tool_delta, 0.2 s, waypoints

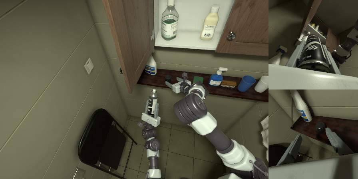R 162 831 663, -37 46 81, 92 8 38, 78. L 13 742 446, 17 -86 48, 79 -18 -59, 49. Camera 2020, -10 80 59, 99 13 0

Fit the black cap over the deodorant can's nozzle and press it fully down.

R485519541490505498500 L500500501500500500491
